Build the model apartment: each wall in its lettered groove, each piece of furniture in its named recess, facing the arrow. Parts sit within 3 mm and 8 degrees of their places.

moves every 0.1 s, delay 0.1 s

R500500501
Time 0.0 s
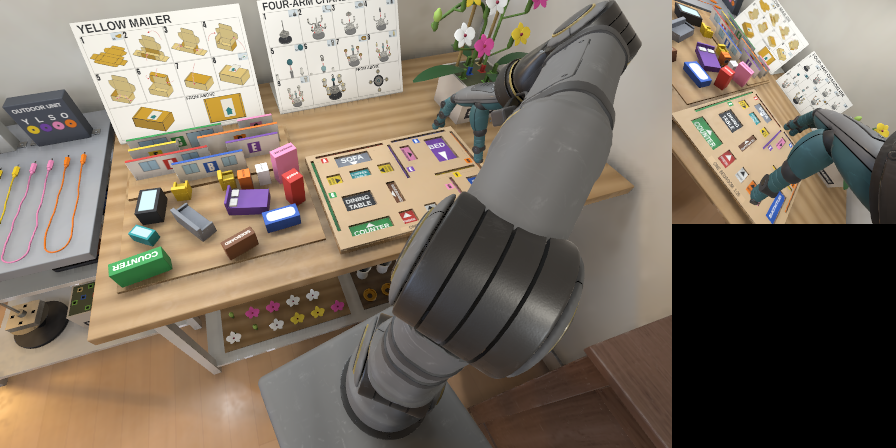C553 R547586358500600500452500588081t513490603i518589604m503590605e518544272

B502503498
B507512493
B514525486
B521538480
B527547475
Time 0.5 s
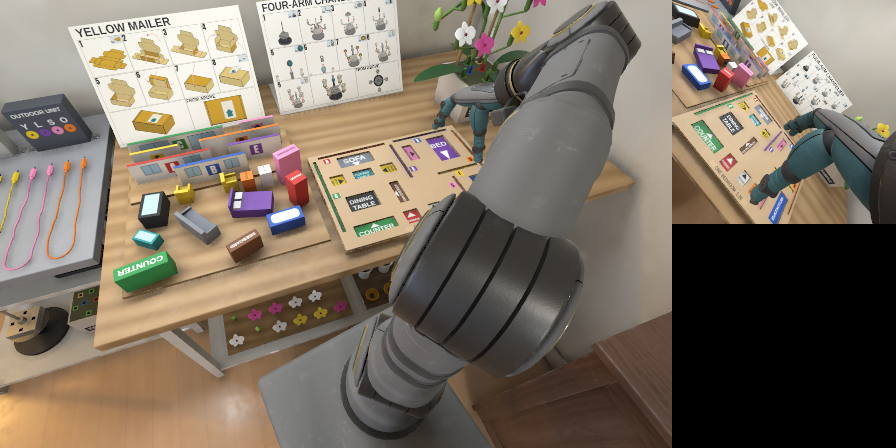C553 R550587357500600500453500588081t513490603i518589604m503590605e522545271

B531553471
B533556468
B533556468
B531553470
B527547474
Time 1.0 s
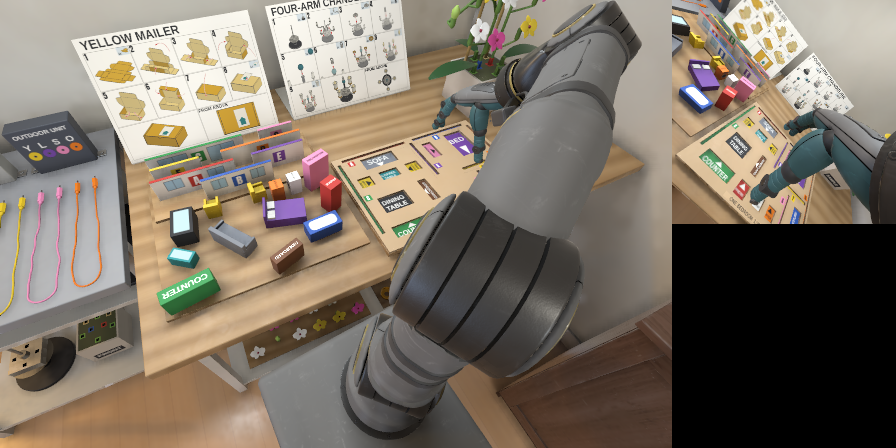C553 R548586358500600500452500588081t513490603i518589604m503590605e520544272

B522538479
B515526485
B508513492
hold
hold
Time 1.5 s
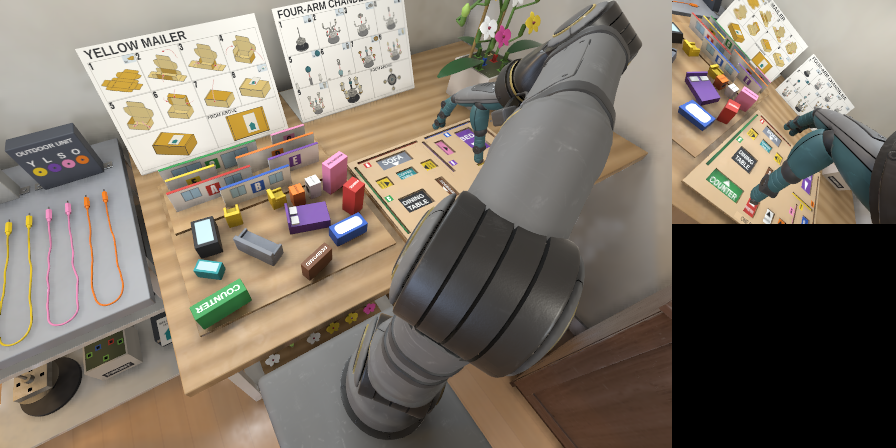C553 R551587358500600500453500588081t513490603i518589604m503590605e522545272

hold
hold
hold
hold
R491503500t500504501i500497501m500496500
R479508499500499500500t500509501i500491501m500491500
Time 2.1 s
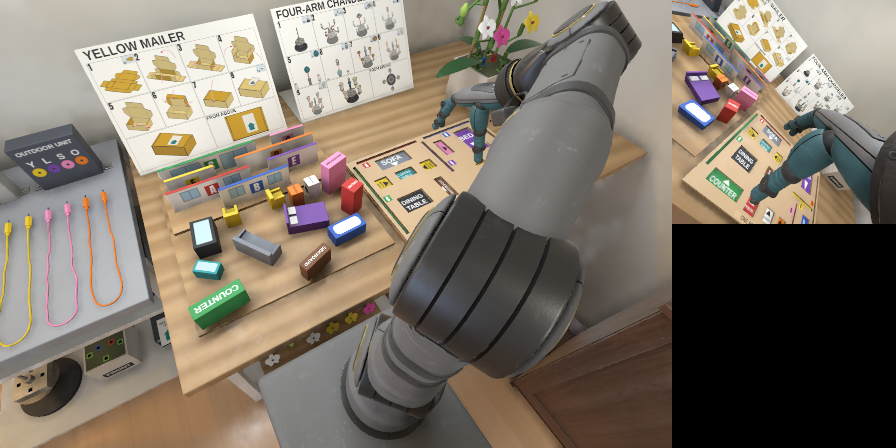C553 R549589362500600500452500588081t513490603i518589604m503590605e520547276

R463514498500496500500t500511501i500489501m500488500
R451517497500492500500t500509500i500491500m500493500
R445520497500486500500t500509501i500496501m500498500
R443520497500482500500t500501500i500499500m500498500
R445520497500479500500t500503500i500499500m500499500
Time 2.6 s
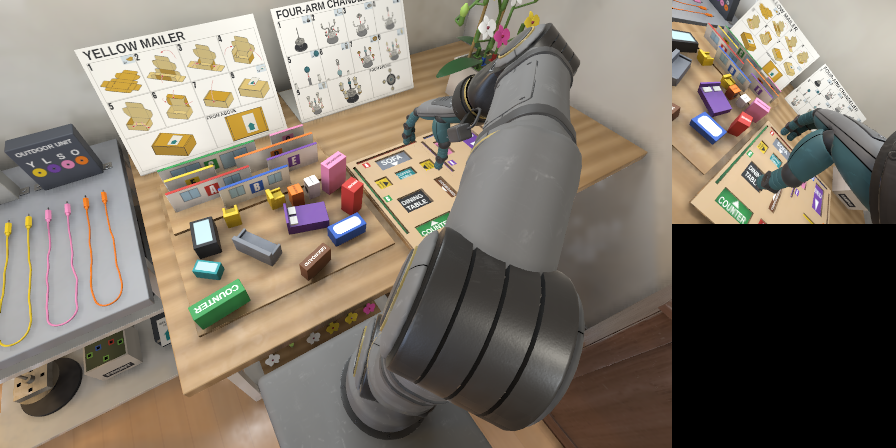C553 R533595361500600500445500583063t513502605i518577606m503579605e518548270

R446520497500478500500t501515499i500491500m500494500
R447520497500478501500t500500499i500501500m500498500
R447520497499478501500t500502500i500499500m500498500
R447519497499478501500t499493500i500502499
R447519497500478500500m500499500
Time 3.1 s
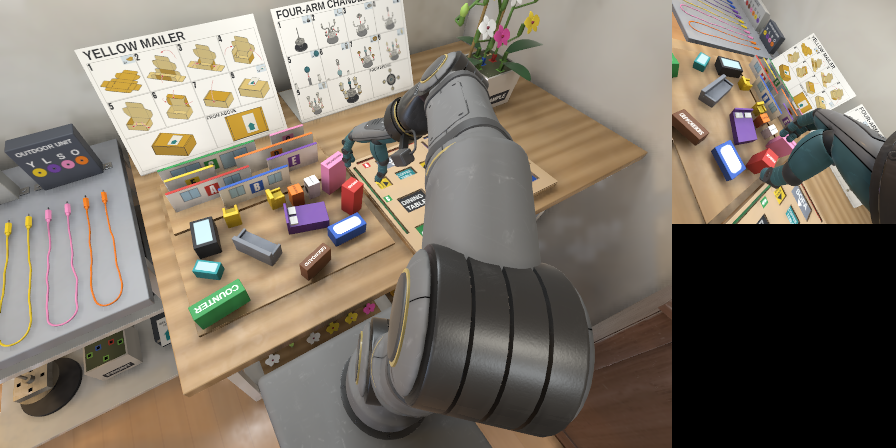C553 R511603359500600501423500564052t513510604i518574606m503575605e519548269

R447519497500478500500t500497500
R447520497500478500500
R447519497500478501500
R448519497500478501500
R448519497500478501500
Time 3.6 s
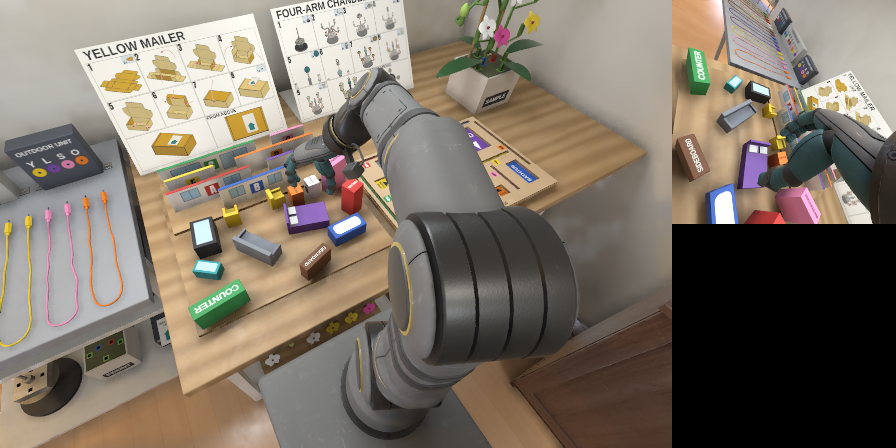C553 R485613357501600500405501530057t513505605i518574605m503574605e519547277

R448519497500478500500
R447519497500478500500
R447519497500478501500
R447520497500478501500
R447520497500478501500
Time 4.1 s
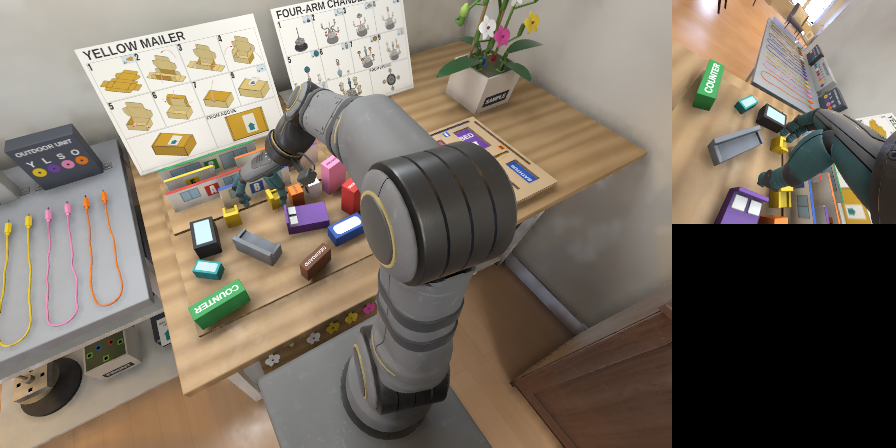C553 R461622356501600500400501496057t513505605i518574605m503574605e515549292

R446521496500479500500
R445522496500482501500
R448523496500486501500
R454523497501491501500
R467520498501495500500
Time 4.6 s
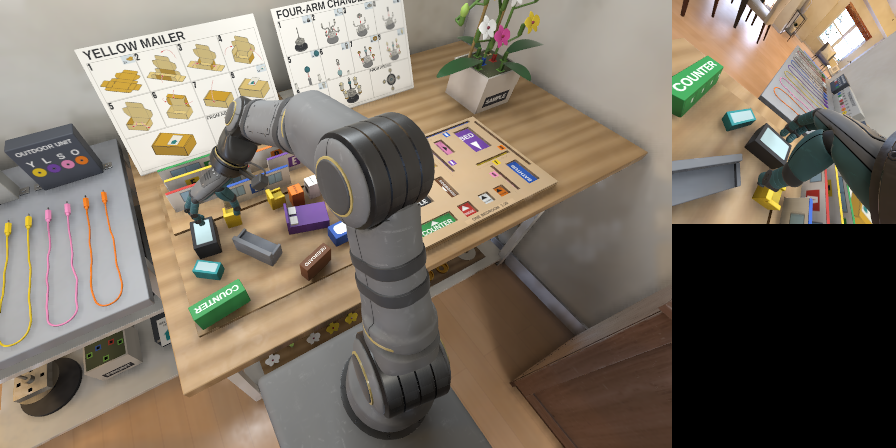C553 R437631354500600499406500467057t513505605i518574605m503574605e506555309

R479516499
R491509500
R497504500500500501500
hold
hold
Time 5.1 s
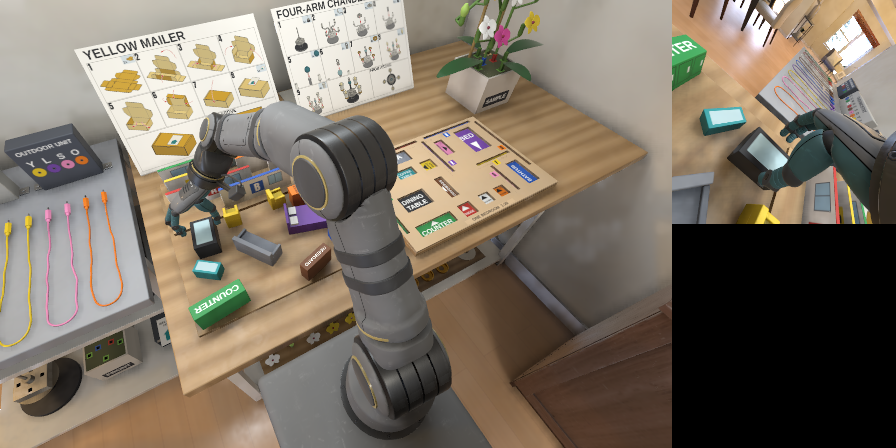C553 R428638353501600500407501462057t513505605i518574605m503574605e501560314

hold
hold
R501499501
hold
R501499501
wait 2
R501505499
R501511498
R500518498
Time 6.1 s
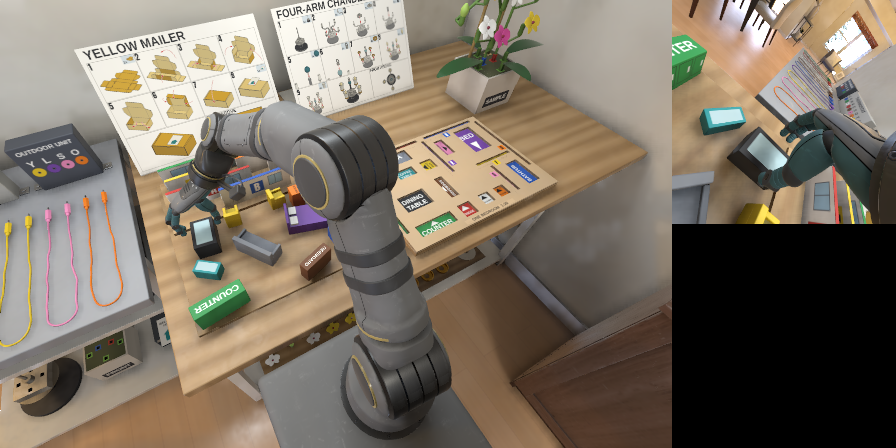C553 R428638353500600500407500462057t513505605i518574605m503574605e501560314

R500520500500501500500t500502500i500497500m500497500
R500517500t500504500i500494500m500495500
R501512501t500504500m500495500
R501507500t500504500i500495500m500495500
Rt500504500i500495500m500495500
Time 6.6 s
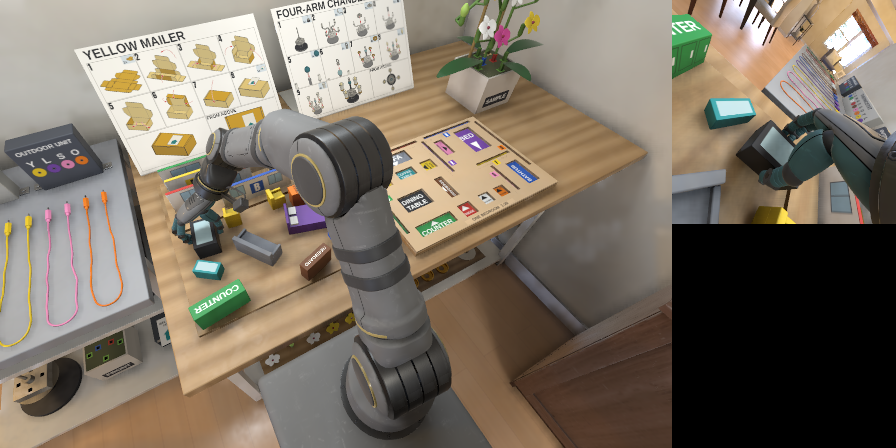C553 R428646352500600500407500463050t513508605i518569605m504570605e500562316

Rt500504500i500495500m500495500
Rt500500499i500499500m500499500
Rt500506500i500497500m500499500
R500498501t500512499i500494499m500498499
R501489501t501515499i500492499m500496499
R502478501
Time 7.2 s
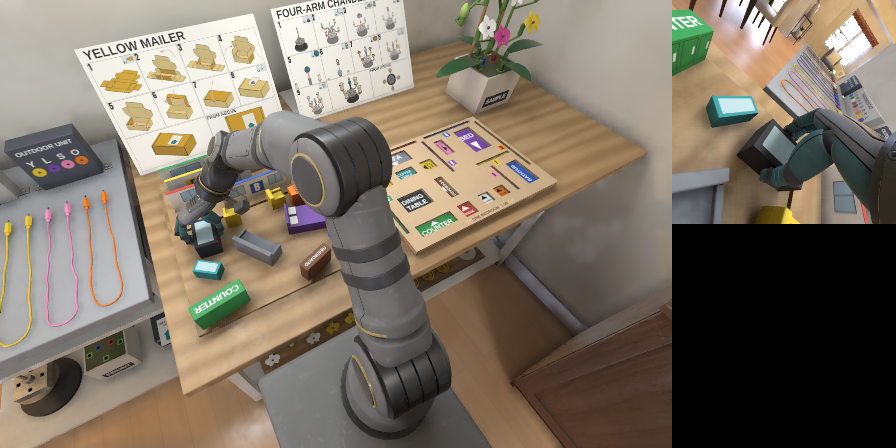C553 R428646352500600500407500463044t513509604i518566605m504567605e500562317

R507463502500502500500t501515498i500490499m500494499
R514455503500505500500
R525454506500508500500
R534459508499512499500
R544467510499515499500
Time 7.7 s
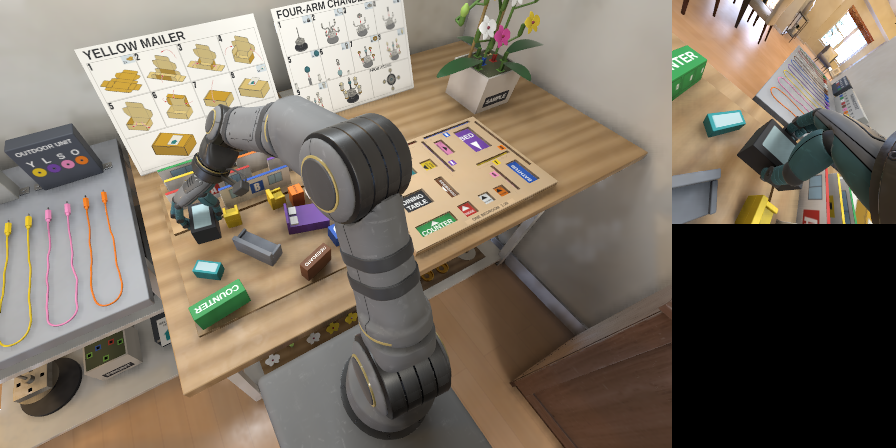C553 R431634353500600500406500466043t513510605i518566605m504567605e504557310

R551475512499519499500
R558484514499521499500
R560490514499522499500
R562495515499522498500
R562498515499522498500
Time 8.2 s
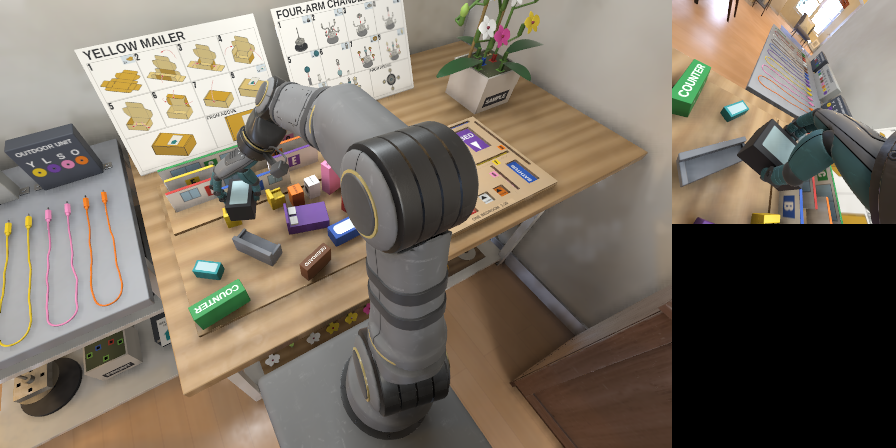C553 R454621359501600499400501496043t513510605i518566605m504567605e513550297

R562500515499523498500
R562500515499523499500
R562500515499523499500
R562500515498522499500
R562500515498522499500
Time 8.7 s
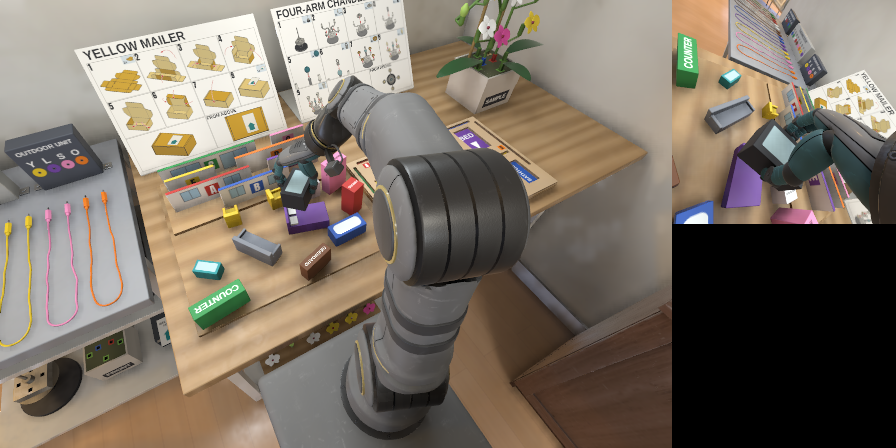C553 R482621365502600497405502530043t513510605i518566605m504567605e518548289

R562500515498522499500
R562499515499523499500
R562500515499523499500
R562501515499523499500
R562504515499522499500
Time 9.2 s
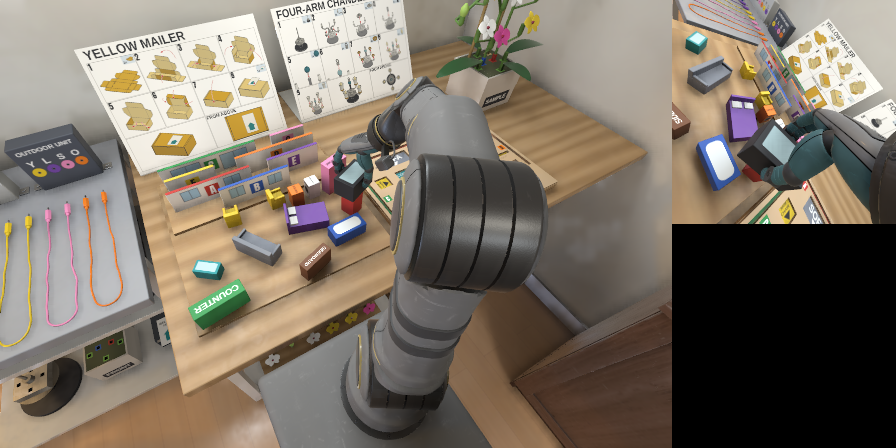C553 R510621372501600494421504561043t513510605i518566605m504567605e521548288

R561508515499521499500
R558514514499520499500
R552521513499517500500
R544528511499513500500
R532535508499509500500
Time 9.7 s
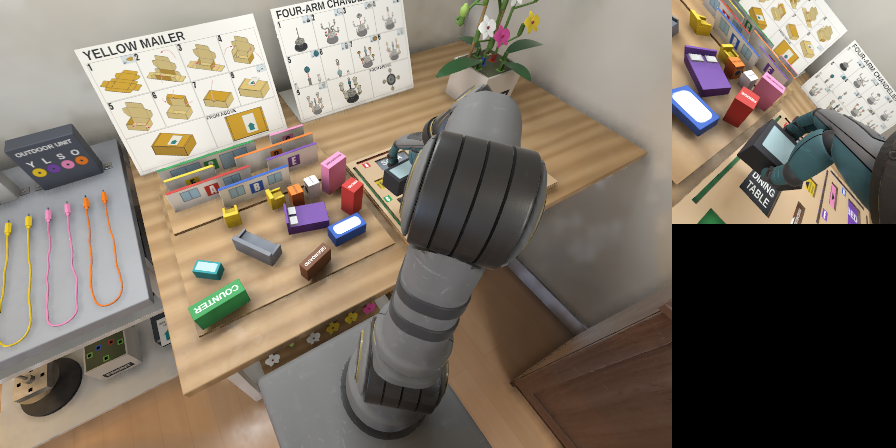C553 R536625378499600492444506583043t513510605i518566605m504567605e524549295

R520538505
R510533503500503499500
R503524502
R501513501
R500505500
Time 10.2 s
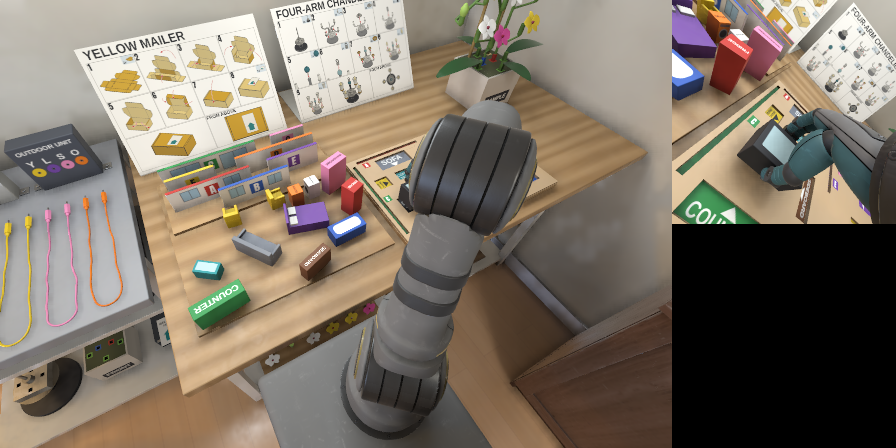C553 R545640380498600492452507587043t513510605i518566605m504567605e527553304

hold
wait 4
R499500500
Rt502515498i499490498
hold
R499499501
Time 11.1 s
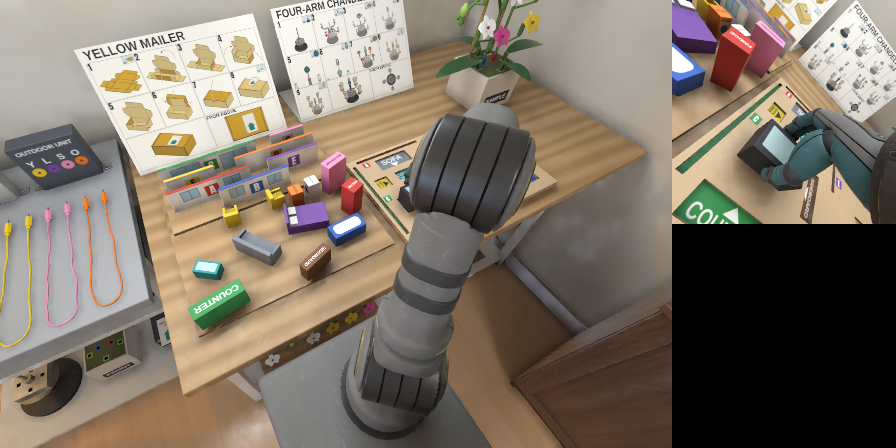C553 R545641380499600492452507587043t513510605i518566605m504566605e528553305

hold
hold
R500500501
R500501504
R501502506
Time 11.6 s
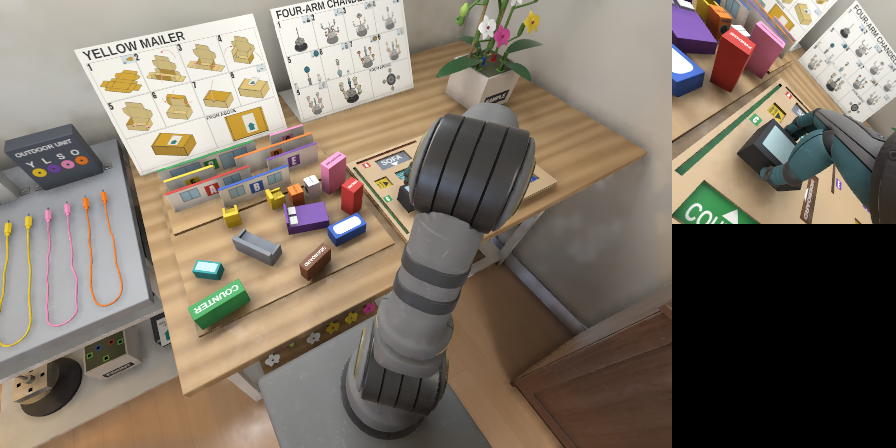C553 R545641380499600492452507587043t514510605i517566605m503566605e527553305

R501502507500499499500
R501502505
R500503503
R500502502
R500502502t500515498
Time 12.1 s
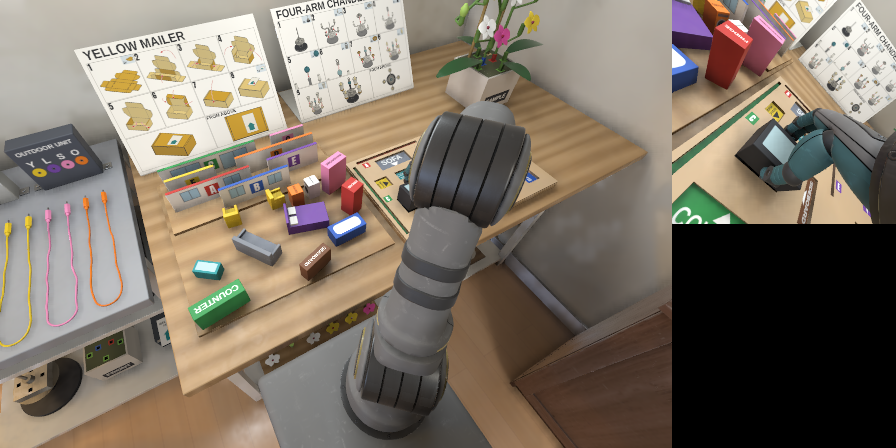C553 R546643382500600492451507587043t514510605i517566605m503566605e528554307

R500502501502500500500
R500504500504500499500
R500505498506500499500
R499506497507500499500
hold
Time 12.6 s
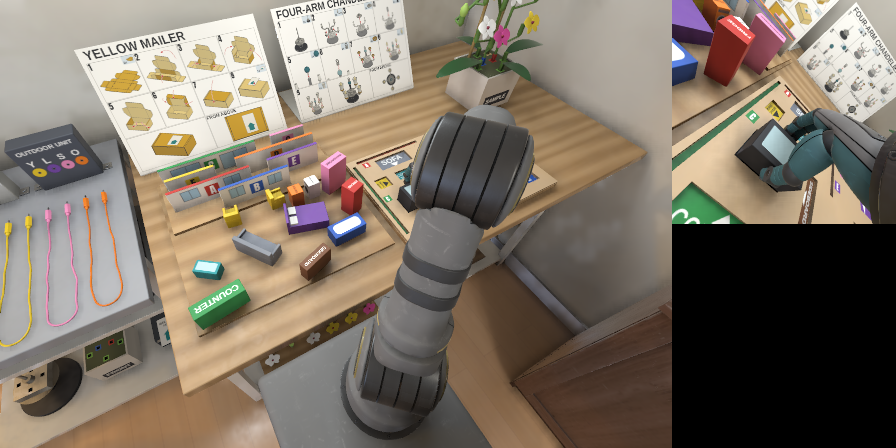C553 R546644383501600497451503587043t513510605i517565605m503566605e528554307

hold
hold
hold
R499498501498500499500
R498496502495500498500
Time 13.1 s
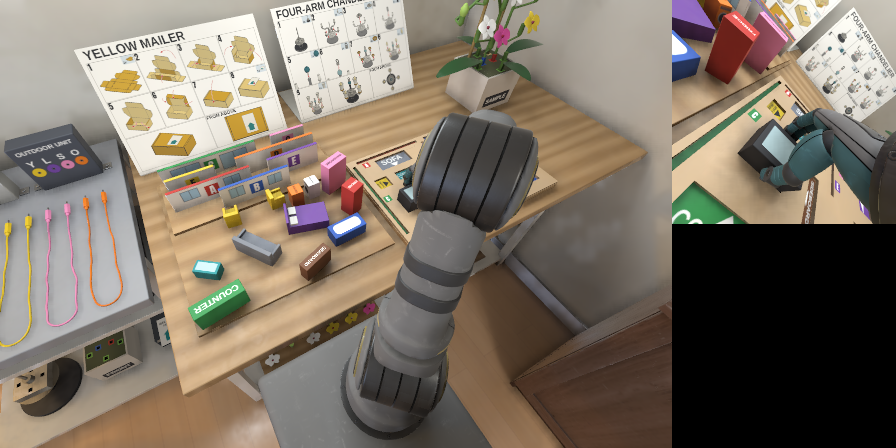C553 R546645382501600500451501587043t513510605i517565605m503566605e528553305

R497494503492501498500t499515498i500492499
R498496502
R500500501498501502500
R501504499501500505500
R503506499503500507500
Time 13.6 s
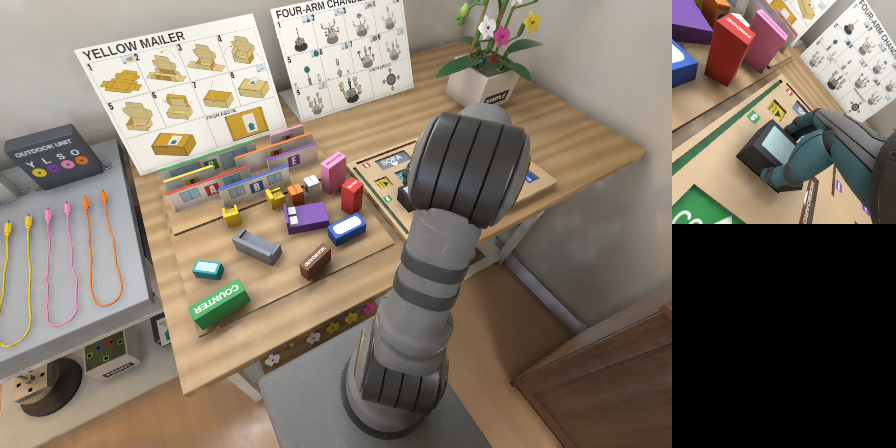C553 R545644382502600493452508588043t513510604i517565605m503566605e527553306

R503505499503500506500
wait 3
Rt500511499i500493499m500497499
Rt500504500i500498500m500499500
Rt500499500i500501500m500501500
Rt500499500i500501500m500501500
Rt500498500i500502500m500502500
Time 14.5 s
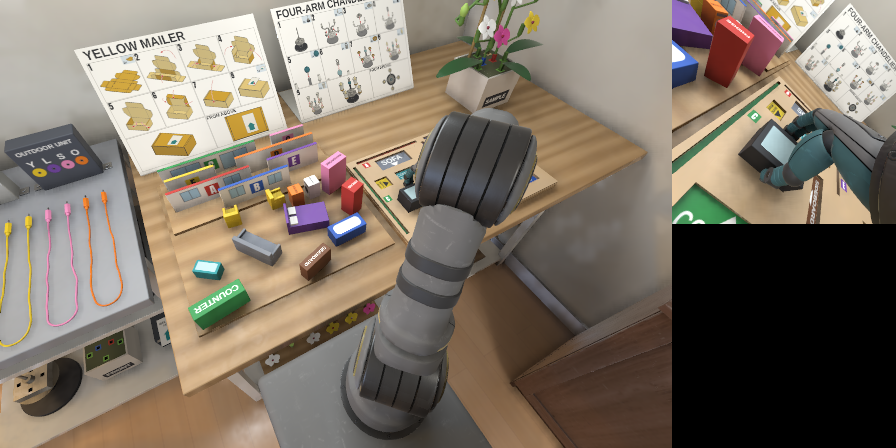C553 R546645382495600496452501588046t513508604i518567605m503567605e530554308

Rt500498500i500502500m500502500
Rt500495500i500506500m500506500
Rt500497500m500505500
Rt500499500
R500496501
R500487500
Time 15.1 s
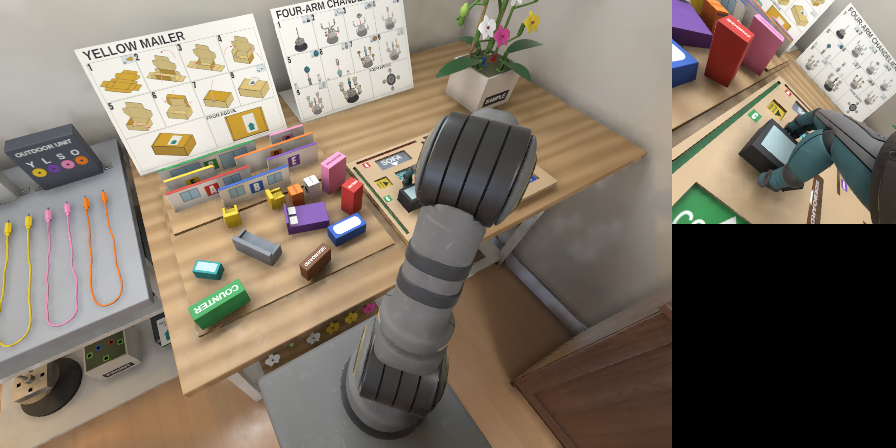C553 R546645382495600496452501588056t512505605i518573605m503573605e530554308

R498475501
R492460502
R484452504t500504500i500495500m500496500
R472456506t500510500i500489500m500490500
R460468507t500512500i500487500m500488500
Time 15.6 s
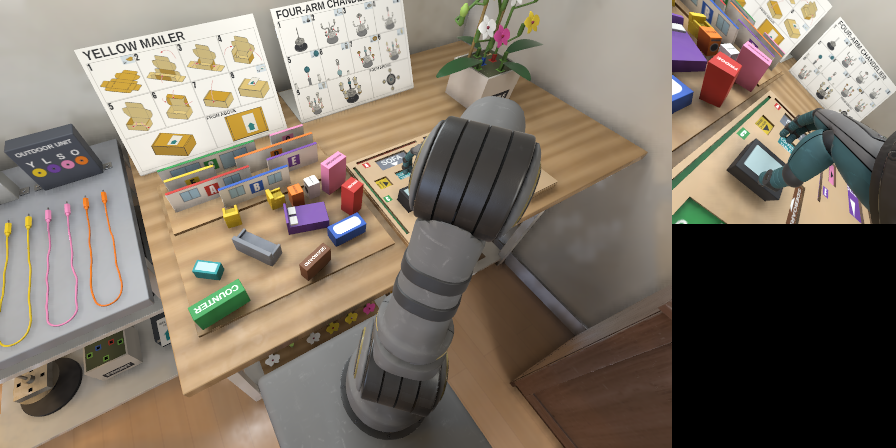C553 R542631383495600496452501588052t513507605i518571605m503571605e527552302

R448483510t500511500i500488500m500488500
R440492512501500499500t500510500i500490500m500489500
R436498513t500509500i500496500m500495500
R435500513t500503500i500497500m500496500
R435500513i500499500m500499500
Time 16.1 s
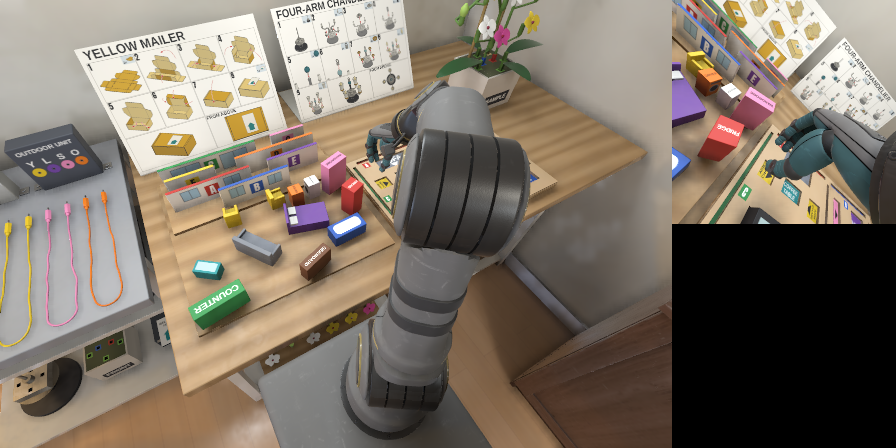C553 R518625387496600497452501588021t513522605i518556605m503556605e522549296

R434500513501500499500t500503498i500496499m500497499
R435500513t500501500i500501500m500499500
R435500513t500505499i500498499m500498499
R435500513501500500500t501508498i500496499m500498499
R435499513t501511497i500493498m500496499
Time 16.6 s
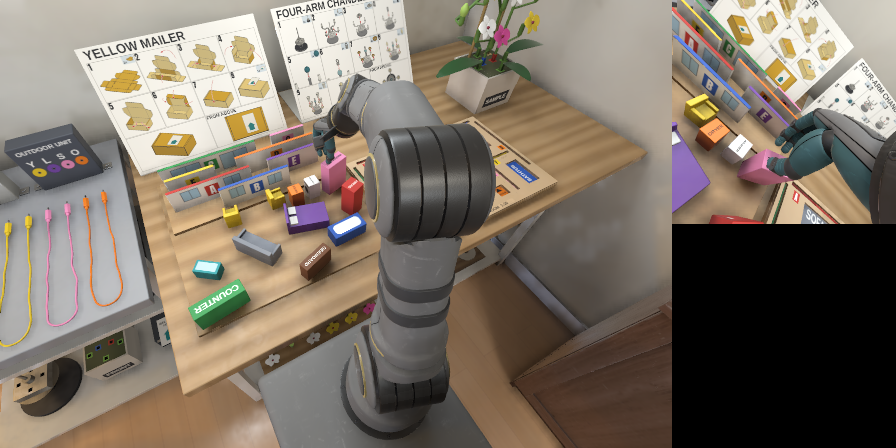C553 R489625393498600497452501588016t513525604i518554605m503553605e517550299

R435500513501500499500t500497501i500503501m500501501
R435500513t499494502i500504502
R435500513501500499500m500503501
R435500512
R436500513502500500500
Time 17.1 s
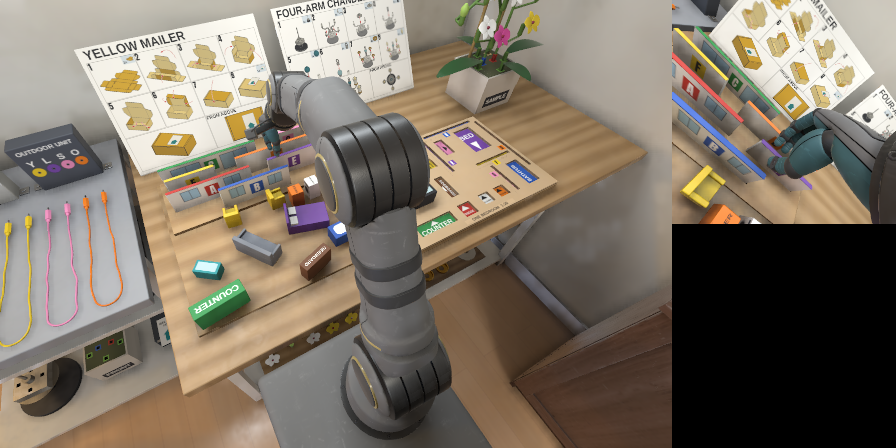C553 R460625399499600498452501588016t513525604i518554606m503554605e507555308

R435501512
R436502513501500500500
R437505512
R442508512501500500500
R449511510501500500500
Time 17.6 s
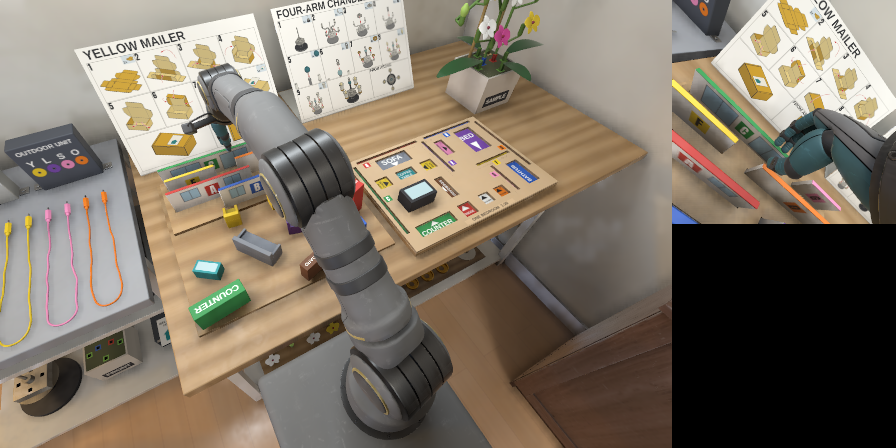C553 R431626404500600499452501588017t512524604i518554606m503554605e491567317

R465513507
R480513505
R493509502
hold
hold
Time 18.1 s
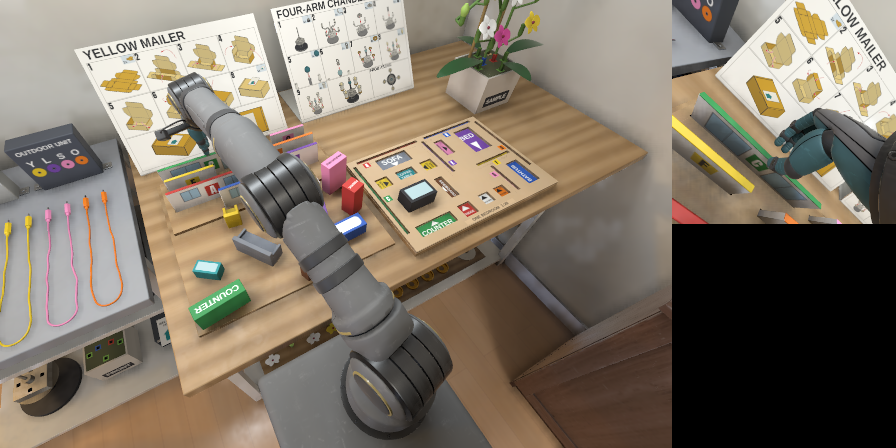C553 R419631406500600500452501588017t512524604i518554606m503554605e482580322

hold
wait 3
R501498501
hold
hold
R501500500
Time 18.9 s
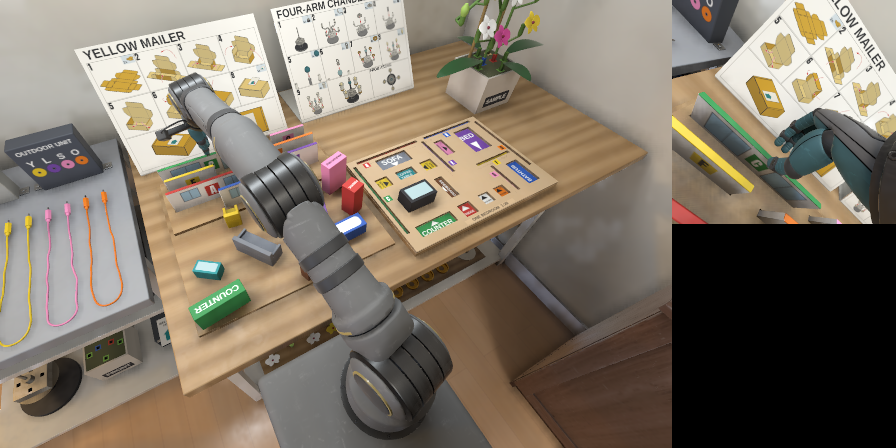C553 R419631406500600500452500588017t512524604i518554606m503554605e482580322

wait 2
R500508500
R500517499t500503500i500496500m500497500
R500521499t500505500i500493500m500495500
R501518500t500505500m500495500
R501510500t500505500i500493499m500494500
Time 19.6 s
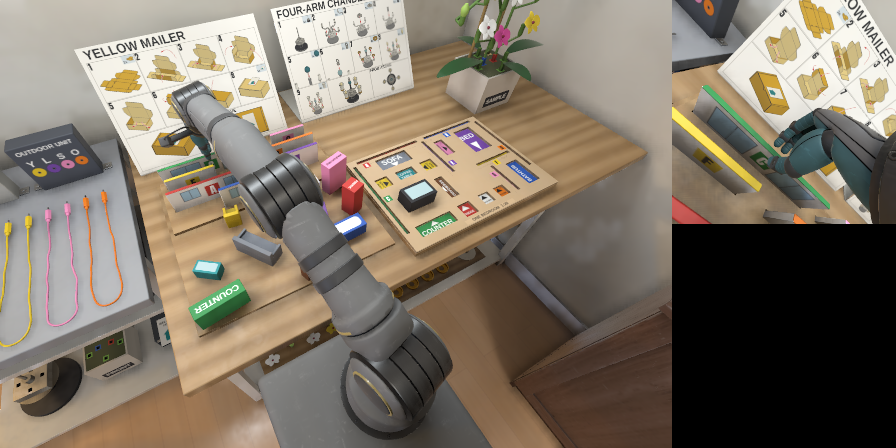C553 R419636406500600500452500588013t513527604i518551606m503552605e481580322

R501505500t500504500i500493499m500494500
Rt500499500i500498500m500494500
Rt500502499i500498499m500499499
Rt501508498i499496499m500499499
Ri499497499m500500499
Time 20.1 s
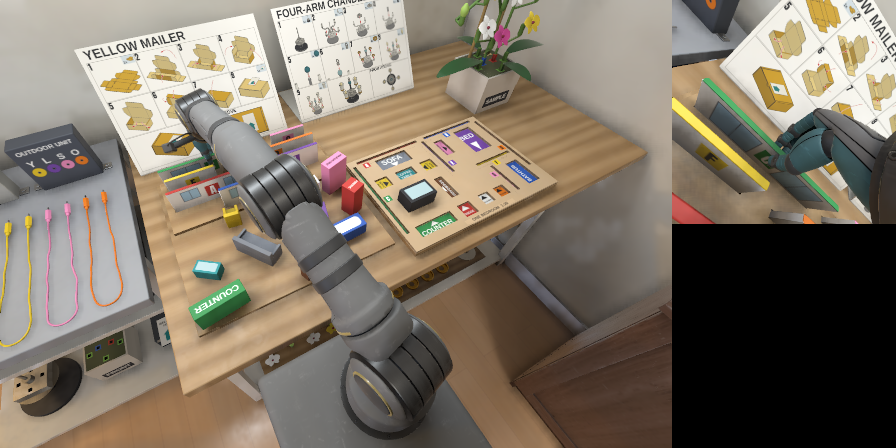C553 R419638406500600500452500588006t512527605i518546606m503545606e481581322

hold
R500499501i500496498m500498499
R500493501
R501484500501501500500
R502469500
